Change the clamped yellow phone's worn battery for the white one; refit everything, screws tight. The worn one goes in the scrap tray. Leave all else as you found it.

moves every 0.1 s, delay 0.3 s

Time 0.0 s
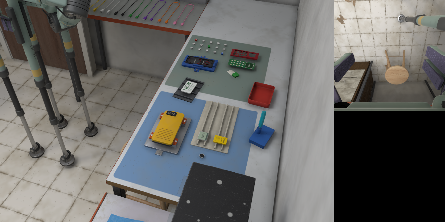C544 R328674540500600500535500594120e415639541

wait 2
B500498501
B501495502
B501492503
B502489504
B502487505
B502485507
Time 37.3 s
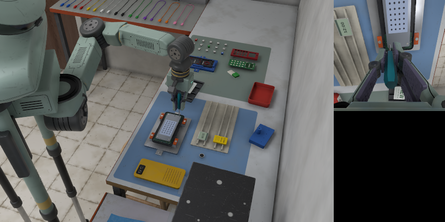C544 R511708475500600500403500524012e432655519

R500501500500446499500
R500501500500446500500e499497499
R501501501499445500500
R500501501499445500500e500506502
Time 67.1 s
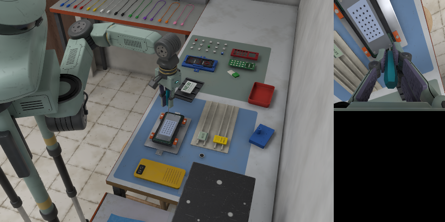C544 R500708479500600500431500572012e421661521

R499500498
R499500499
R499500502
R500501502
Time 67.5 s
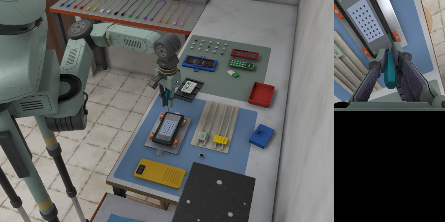C544 R500708479501600500431500572012e421661521

R500501500
R500501499
hold
hold
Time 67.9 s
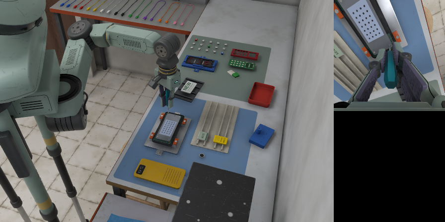C544 R500708479501600499431501572012e421661521

hold
R500501500500478500500
R501501500500456500500
R501501500500446500500
R501501500500446500500
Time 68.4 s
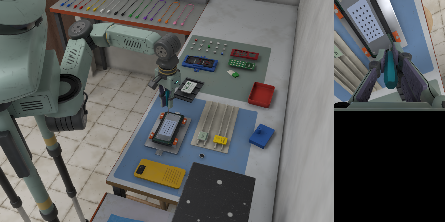C544 R500708479500600500429500570012e421660521

R501501500500445500500
R501501500500446500500e496477493
R500501500500445500500e496481494
R500501500500446500500e497495499
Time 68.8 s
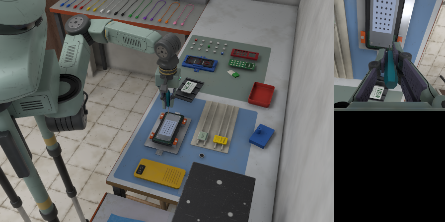C544 R500708479500600500400500501012e419652519

R500501501500445500500
R500501501499445500500e501502500
R500501501500445500500e498501501
R500501500500445500500e501508503
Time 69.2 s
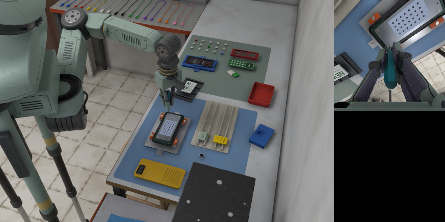C544 R500708479500600500423500436012e419647517

R500501500500446500500
R500501500500446500500e499500500
R500501500500445500500e500500500
R500501500500446500500e499499500
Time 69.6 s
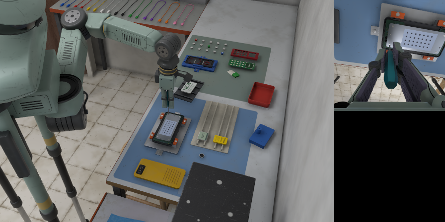C544 R500708479500600500502500400012e418647517

R500501500500446500500e499501501
R499501500500446500500e499500500
R500501500500446500500e500504502
R499501500500445500500
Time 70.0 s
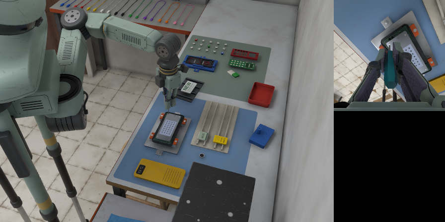C544 R500708480500600500573500432012e418647517

R500501500500445500500e500502501
R500501500500445500500e499500500
R500501499500446500500
R500501499500450500500
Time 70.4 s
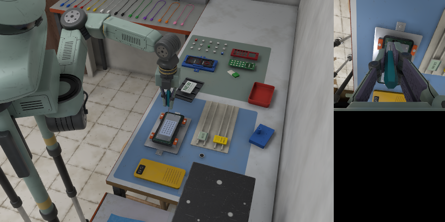C544 R500708480500600500600500505012e418647517

R500501500500468500500
R500500500500487500500
R500497500e499502501
R500493500500504500500
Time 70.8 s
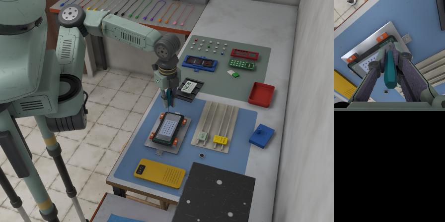C544 R500708479500600500575500566012e417642515

R500494500500522500500
R500498501500542500500
R501500501500553500500
R501501501500553500500
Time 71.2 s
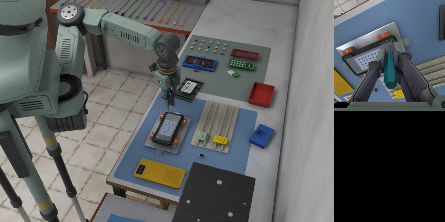C544 R500707479500600500568500573012e417641515

R501500500500554500500
R500500500501554500500e506514504
R500500500501553500500
R500501500500554500500
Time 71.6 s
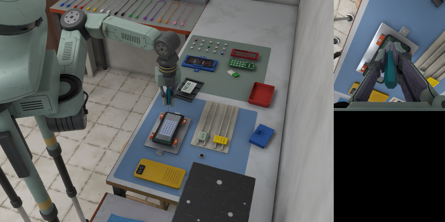C544 R500706480500600500599500513012e418649518

R501501500500555500500
R501501500500555500500
R501500499501553500500e502500500
R500500499501554500500
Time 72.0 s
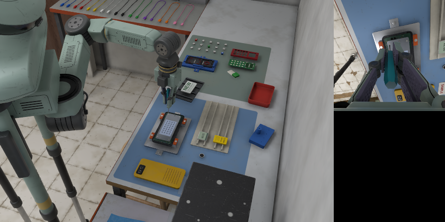C544 R500707480500600500573500431012e420658520

R500500500500554500500e501498499
R500501500500555500500e500498499
R500500500500554500500
R500500499500554500500e500500500
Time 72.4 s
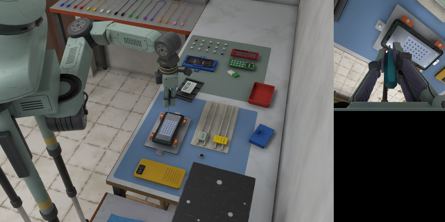C544 R500707479500600501513501401012e421659521

R500500500500554500500e501498499
R499500500500553500500e501502500
R499500500500555500500e499500500
R500501499500555500500
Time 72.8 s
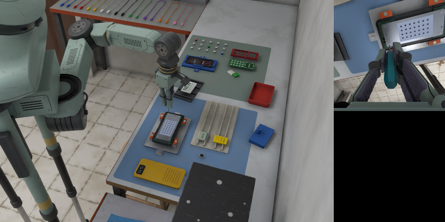C544 R501707479500600500438500422012e421660521

R500501499501554500500e500499500
R500501500500555500500e500497499
R499500500500555500500
R499500500500550500500e498499500
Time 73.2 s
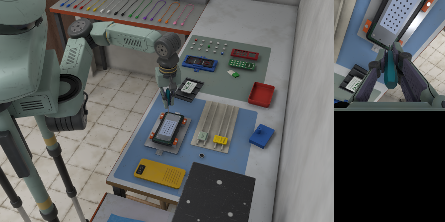C544 R500707479500600500401500488012e421660521

R500502500500531500500e498491498
R501503501500511500500
R501502499
R500501498500500500500
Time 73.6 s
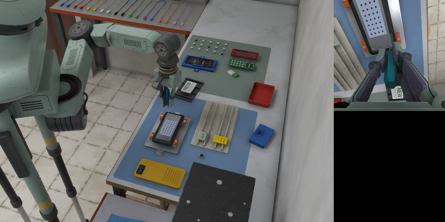C544 R500707479500600500422501562012e421661521

R499501500
R499501502
R499501501
R499501498
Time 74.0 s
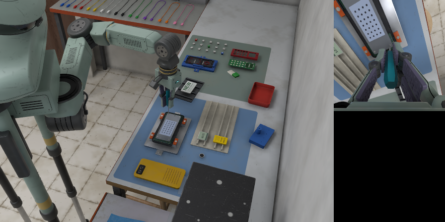C544 R500708479500600500428500569012e421659521

R499501499
R500501502
hold
R501502500
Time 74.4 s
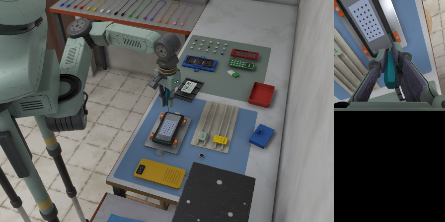C544 R500708479500600500428500569012e420659521

hold
hold
hold
R500499500
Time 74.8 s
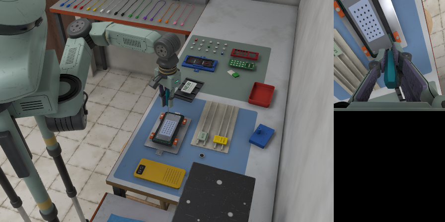C544 R500708479500600499428501569012e420659521

R500497500
R500498501
R500502501
R501503500
R502502500
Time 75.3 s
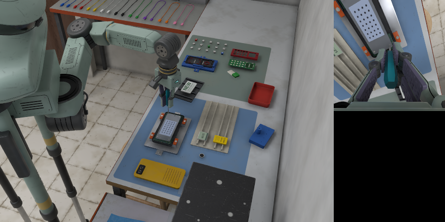C544 R500707479500600500428500569012e421659521

R500501500
R498500500
R500500499
R502500499
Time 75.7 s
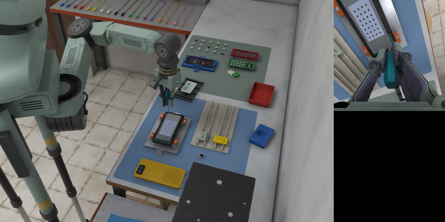C544 R500708479500600500428500569012e421659521

R500499499
R498499499
R499500499
R502500499
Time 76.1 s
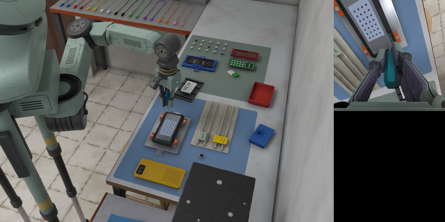C544 R500708479500600500428500569012e421659521

R502501500
R500501500
hold
hold
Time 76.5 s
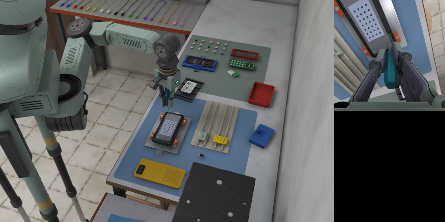C544 R500708479500600500428500569012e421659521

R500501500
hold
R500501500500497500500
R500501500500478500500
R500501500500458500500
